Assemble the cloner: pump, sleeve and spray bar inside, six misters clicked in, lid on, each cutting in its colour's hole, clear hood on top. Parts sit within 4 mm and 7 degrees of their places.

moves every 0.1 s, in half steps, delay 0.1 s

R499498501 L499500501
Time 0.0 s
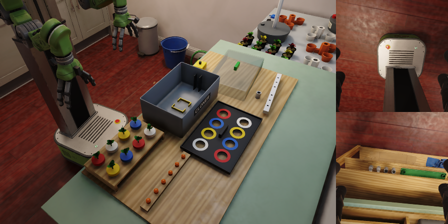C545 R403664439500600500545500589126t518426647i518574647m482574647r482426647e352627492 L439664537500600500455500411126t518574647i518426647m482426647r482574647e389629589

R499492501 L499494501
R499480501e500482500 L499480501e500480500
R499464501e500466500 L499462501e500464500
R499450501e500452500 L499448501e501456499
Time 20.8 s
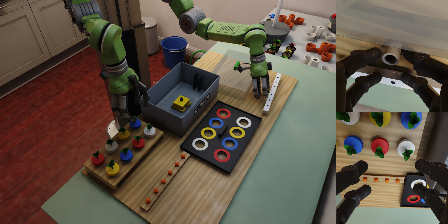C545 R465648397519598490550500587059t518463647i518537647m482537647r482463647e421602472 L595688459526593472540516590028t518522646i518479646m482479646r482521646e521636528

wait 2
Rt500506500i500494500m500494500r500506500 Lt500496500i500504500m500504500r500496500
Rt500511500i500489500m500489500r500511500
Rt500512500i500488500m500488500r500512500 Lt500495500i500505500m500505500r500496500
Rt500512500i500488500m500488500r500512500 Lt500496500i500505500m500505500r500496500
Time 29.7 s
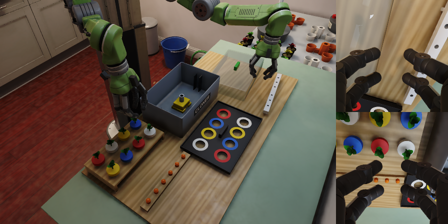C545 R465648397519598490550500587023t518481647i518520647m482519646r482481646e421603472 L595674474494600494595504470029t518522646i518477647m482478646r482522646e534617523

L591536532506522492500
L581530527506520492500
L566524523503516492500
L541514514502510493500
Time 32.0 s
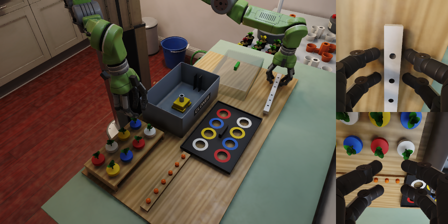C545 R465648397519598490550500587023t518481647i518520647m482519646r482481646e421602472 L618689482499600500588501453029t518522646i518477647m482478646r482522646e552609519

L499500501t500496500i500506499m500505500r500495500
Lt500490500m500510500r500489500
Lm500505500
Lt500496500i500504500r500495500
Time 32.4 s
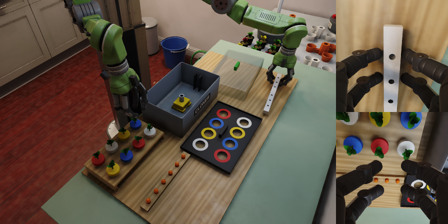C545 R465648397519598490550500587023t518481647i518520647m482519646r482481646e421602472 L618689482499600500588501453021t518518646i518481646m482482647r482518647e553609519

Lt500495498i500509497m500511496r500492496
Lt500483492i500527487m500529486r500475487
Lt500472484i500540475m500542474r500461475
L496494501t500470481i500543472m500544470r500457470
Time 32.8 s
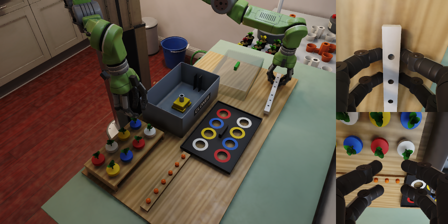C545 R465648397519598490550500587023t518481647i518520647m482519646r482481646e421602472 L618689482499600500588501453015t518514646i518483646m482484646r482515646e552609519

L496478501i500542473
L496456501r500458471
L497432500t500471483
L496420501
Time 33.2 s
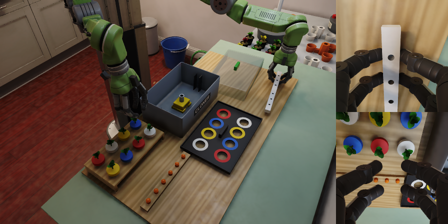C545 R465648397519598490550500587023t518481647i518520647m482519646r482481646e421602472 L618685482500600500588500453014t519513645i518484645m482485646r482514646e551609520

L496424501
L496438501500500500500
L497460500
L497480500
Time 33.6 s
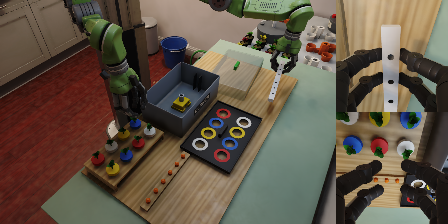C545 R465648397519598490550500587023t518481647i518520647m482519646r482481646e421602472 L618671482500600500588500453014t519513645i518484645m482485646r482514646e550606520

L499492501
hold
L497496503
hold
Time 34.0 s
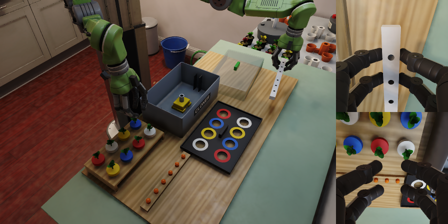C545 R465648397519598490550500587023t518481647i518520647m482519646r482481646e421602472 L618668482500600500588500453014t519513645i518484645m482485646r482514646e550605520

hold
B501495503
B504486509
B507476517
B509466523
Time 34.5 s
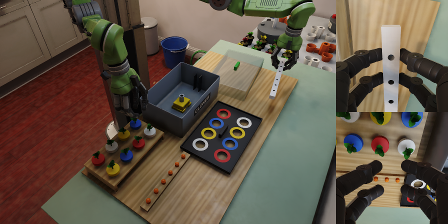C545 R466648396518598490549500587023t518481647i518520647m482519646r482481646e420603470 L617669483500600500589500454014t519513645i518484645m482485646r482514646e549605520

B511457528
R492502497500500500500 B514450533
B516444538
B517439542
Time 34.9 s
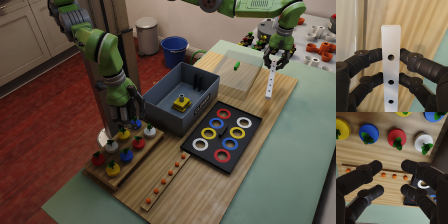C545 R465648384519598491540500591023t518481647i518520647m482519646r482481646e414603456 L608668484500600500593500463014t519513645i518484645m482485646r482514646e538605515

B518435544
B519435545
B520435544
B519435544
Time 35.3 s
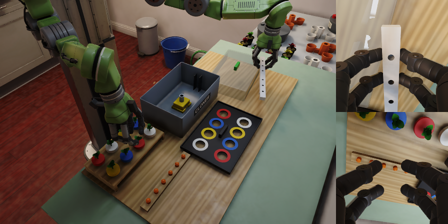C545 R466648368520598494528500596023t518481647i518520647m482519646r482481646e407603434 L595668485500600500597500475014t519513645i518484645m482485646r482514646e523605508

B518438542
B516444539
B514450535
B512457529
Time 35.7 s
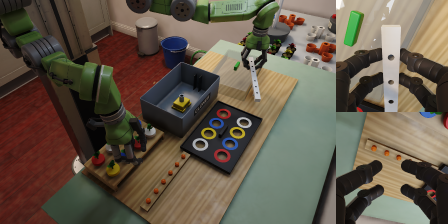C545 R469648353521598496518500598023t518481647i518520647m482519646r482481646e403603410 L585668484500600500599500485014t519513645i518484645m482485646r482514646e509605498

R501496507 B510465524
B507474517
B504484511
hold
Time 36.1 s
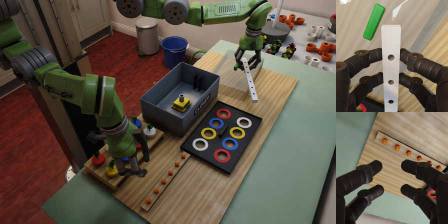C545 R473649344521598498510500599023t518481647i518520647m482519646r482481646e402602396 L578668483500600500600500493014t519513645i518484645m482485646r482514646e501605492

hold
hold
hold
hold
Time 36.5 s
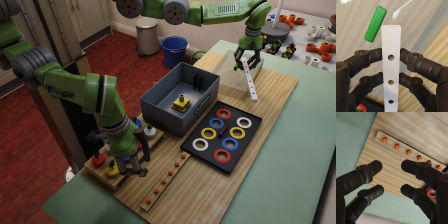C545 R473648345521598498510500600023t518481647i518520647m482519646r482481646e402602395 L578668484500600500600500493014t519513645i518484645m482485646r482514646e500605491

hold
hold
hold
hold
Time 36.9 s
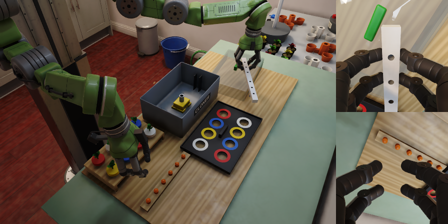C545 R473648344521598498510500600023t518481647i518520647m482519646r482481646e402603395 L578668483500600500600500493014t519513645i518484645m482485646r482514646e501605491

hold
L470486492500508500500
L441474482500516500500
L412464471500522500500
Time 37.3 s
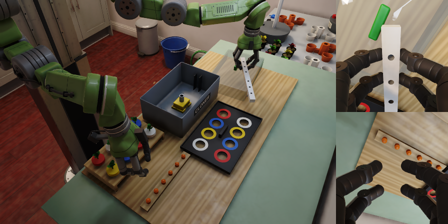C545 R473648344521598498510500600023t518481647i518520647m482519646r482481646e402602395 L576667483500600500600500491014t519513645i518484645m482485646r482514646e499606491

L397460468500524500500
L389462465499526501500
L389468465499528501500
L388478466500530503500
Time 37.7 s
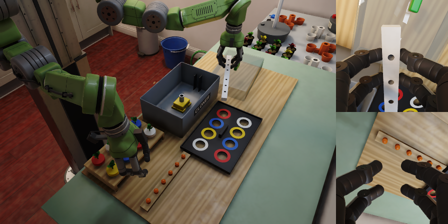C545 R473648344521598498510500600023t518481647i518520647m482519646r482481646e402602395 L554659476501600500596499472014t519513645i518484645m482485646r482514646e481612490

L388488466500530503500
L386500465500530503500
L389510465500528503500
L400518468498526504500
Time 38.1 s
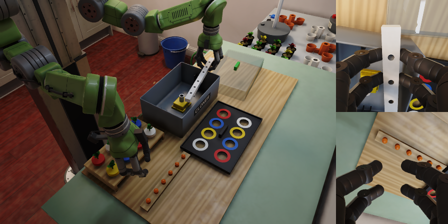C545 R473648344521598498510500600023t518481647i518520647m482519646r482481646e402602395 L531658469502600500588499453014t519513645i518484645m482485646r482514646e461615490

L419522475498520504500
L451520486500512503500
L482512495
L497506500
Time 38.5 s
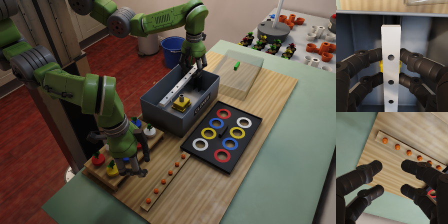C545 R473648344521598498510500600023t518481647i518520647m482519646r482481646e402602395 L517662465501600500582499442014t519513645i518484645m482485646r482514646e448618492

hold
hold
hold
hold
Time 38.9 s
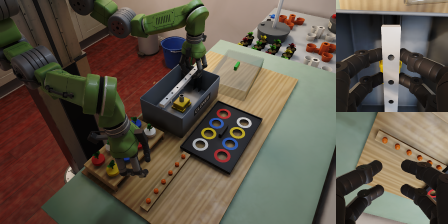C545 R473648344521598498510500600023t518481647i518520647m482519646r482481646e402602395 L518662465500600500582500442014t519513645i518484645m482485646r482514646e448618492

hold
hold
L500500503
hold
hold
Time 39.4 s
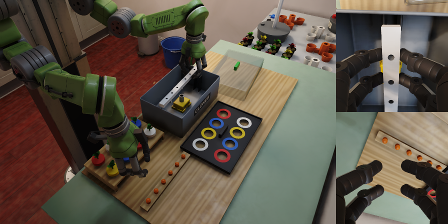C545 R473648344521598498510500600023t518481647i518520647m482519646r482481646e402603395 L517662465500600500582500443014t519513645i518484645m482485646r482514646e448618492

hold
L497498503499504501500
L498500504497506503500
L500514503
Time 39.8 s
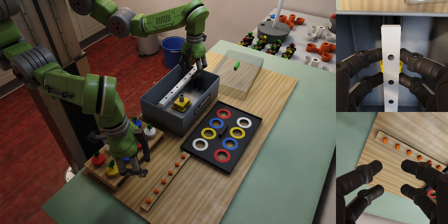C545 R473648344521598498510500600023t518481647i518520647m482519646r482481646e402603395 L518662465499600499581500441014t519513645i518484645m482485646r482514646e448618492

L499530501
L497540500
L499538501
L499538501
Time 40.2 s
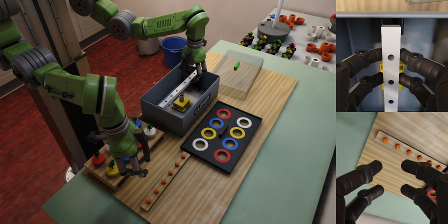C545 R473648344521598498510500600023t518481647i518520647m482519646r482481646e402603395 L518668465499600499580500440014t519513645i518484645m482485646r482514646e448621492

L499538501
L499526501
L499514501
L497508503
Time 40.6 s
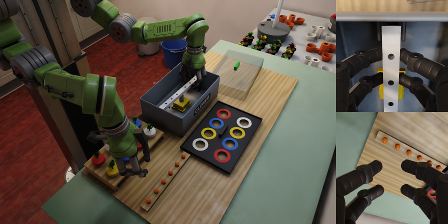C545 R473648344521598498510500600023t518481647i518520647m482519646r482481646e402602395 L518675465498600498580500440014t519513645i518484645m482485646r482514645e447624493

hold
hold
L497504500501500499500
hold
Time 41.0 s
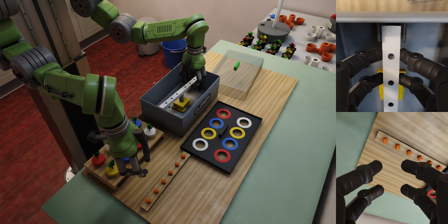C545 R473648344521598498510500600023t518481647i518520647m482519646r482481646e402603395 L518676465498600498580500440014t519513645i518484645m482485646r482514645e447625493

L497500500
L499494501
L497480500
L497464500
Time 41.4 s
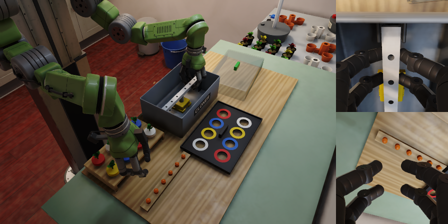C545 R473648344521598498510500600023t518481647i518520647m482519646r482481646e402603395 L518676465499600498580500440014t519513645i518484645m482485646r482514645e447625493

L499456501
L499456501
L499456501
L499456501
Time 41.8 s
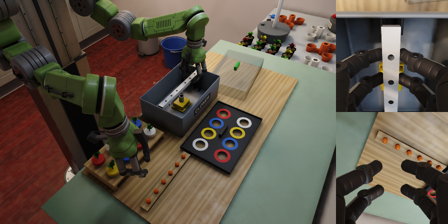C545 R473648344521598498510500600023t518481647i518520647m482519646r482481646e402603395 L518667465499600498580500440014t519513645i518484645m482485646r482514645e447622492

L499468501
L499484501
L499498501
L499504501
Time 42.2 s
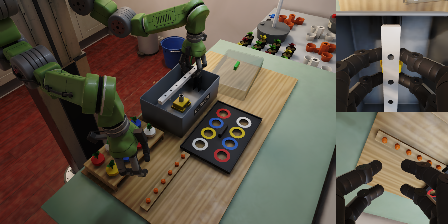C545 R473648344521598498510500600023t518481647i518520647m482519646r482481646e402602395 L518662465499600498580500440014t519513645i518484645m482485646r482514645e448618492

hold
hold
hold
L497500500501500499500
L497504500
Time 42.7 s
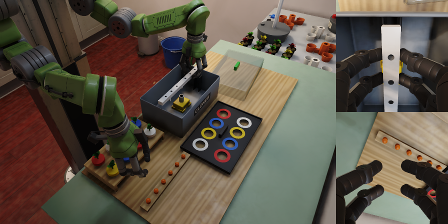C545 R473648344521598498510500600023t518481647i518520647m482519646r482481646e402602395 L518663465499600498580500440014t519513645i518484645m482485646r482514645e448618492

L499518501501500499500
L499530501
L499536501
L499536501
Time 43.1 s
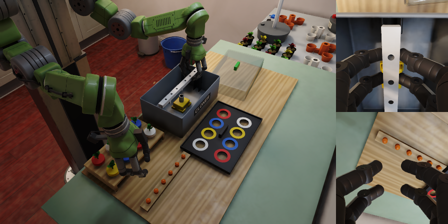C545 R473648344521598498510500600023t518481647i518520647m482519646r482481646e402603395 L518666465500600500580500440014t519513645i518484645m482485646r482514645e448621492

L499538501
L499536501
L497524500
L497512500
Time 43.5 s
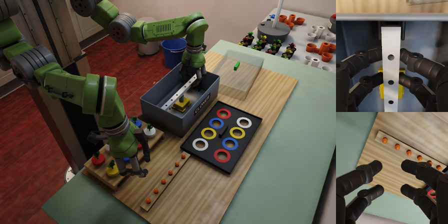C545 R473648344521598498510500600023t518481647i518520647m482519646r482481646e402603395 L518674465500600500580500440014t519513645i518484645m482485646r482514645e447625493

L497504500
hold
hold
R510522507e507522499 Le501498499
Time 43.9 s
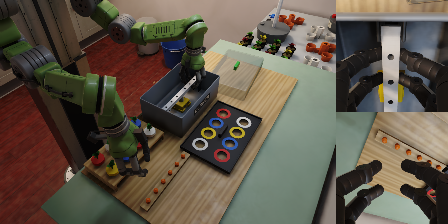C545 R473648344521598498510500600023t518481647i518520647m482519646r482481646e402602395 L518676465500600500580500440014t519513645i518484645m482485646r482514645e447625493

R525550515
R536574521
R545582524 Lt499471483i501542472m501543472r501458472
R546592528
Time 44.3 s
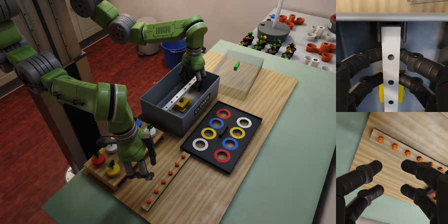C545 R478657346521598498510500600023t518481647i518520647m482519646r482481646e405608395 L518676465500600500580500440014t519513645i518484645m482485646r482514645e446625493

R546590528
R540580525499498499500
R533566521
R521542513
